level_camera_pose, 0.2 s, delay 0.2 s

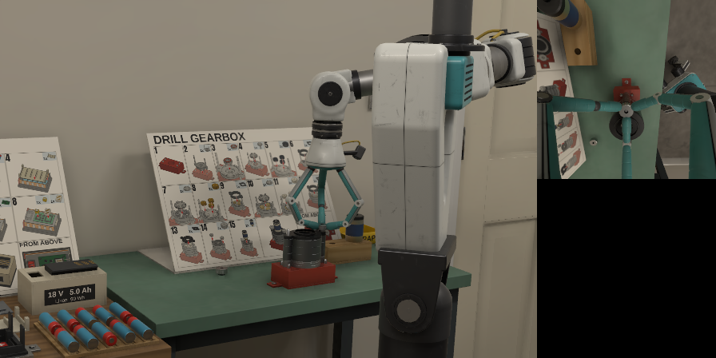R 121 416 1675, 0 100 0, 0 0 -100, 18, tips 0 -15 166, 14 8 167, -13 8 167. Base. Camera 500, 1 18 98, 100 -4 0
R530604669500600500500500400018t500500500i500500500m500500500 B500500500

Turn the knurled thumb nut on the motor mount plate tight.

R530604669500600500415500448003t500507497i493496496m507494496
